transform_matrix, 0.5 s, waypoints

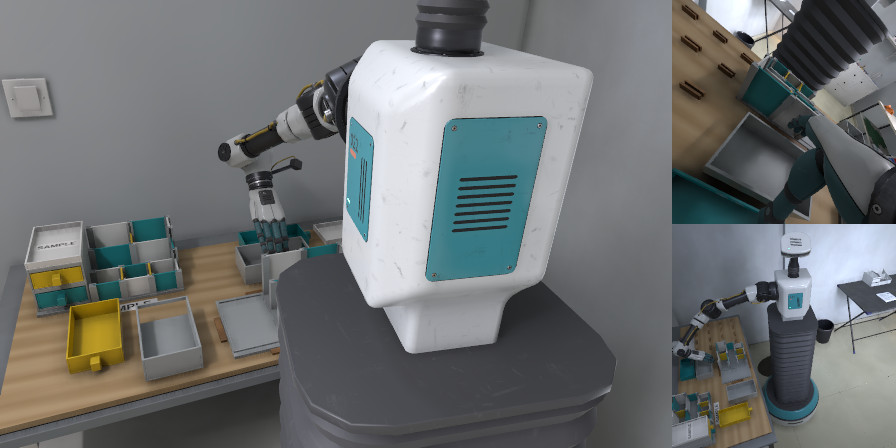R 90 -640 88, 0 0 -100, -17 99 0, 96, tips 15 -23 118, 21 116 118, 4 117 119, -12 117 115, -28 114 95. Base. Camera 206 458 692, -21 -87 -44, -97 22 3
matrix: -0.985 -0.172 0.000 0.090 -0.172 0.985 0.003 -0.640 0.000 0.003 -1.000 0.088; gripper: 0.096; thumb: 0.015 -0.023 0.118; index: 0.021 0.116 0.118; middle: 0.004 0.117 0.119; ring: -0.012 0.117 0.115; little: -0.028 0.114 0.095
base: 0.000 0.000 0.000

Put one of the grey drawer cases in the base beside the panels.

matrix: -0.984 -0.180 0.007 0.090 -0.180 0.984 -0.004 -0.640 -0.006 -0.006 -1.000 0.063; thumb: 0.015 -0.018 0.121; index: 0.021 0.109 0.122; middle: 0.004 0.111 0.123; ring: -0.012 0.113 0.118; little: -0.028 0.109 0.099
